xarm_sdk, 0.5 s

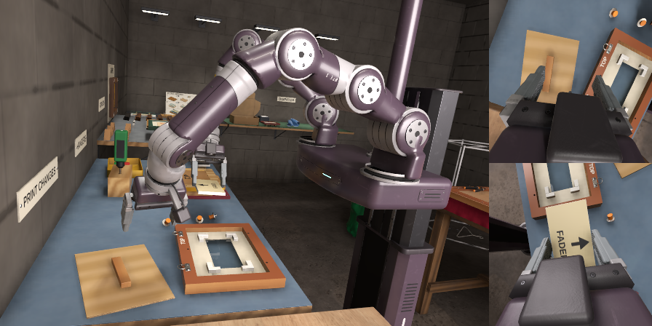R 413 -175 999, 4 61 -79, 100 -3 3, 79. L 590 126 1001, 13 -51 -85, -97 -26 0, 94. Base. Camera 605 852 1310, -27 -94 -22, -96 26 10
right.set_servo_cartesian([412.7, -175.2, 998.7, 177.7, -37.7, 89.9])
right.set_gripper_position(714)
left.set_servo_cartesian([589.8, 125.6, 1001.3, 179.7, -32.0, -75.0])
left.set_gripper_position(850)
base.move(0.0, 0.0, 0.0)

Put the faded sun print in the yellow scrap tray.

right.set_servo_cartesian([413.3, -177.6, 998.0, 177.7, -37.9, 89.9])
right.set_gripper_position(670)
left.set_servo_cartesian([590.4, 123.2, 1001.1, 179.7, -31.9, -75.0])
base.move(16.0, -79.2, 1.1)
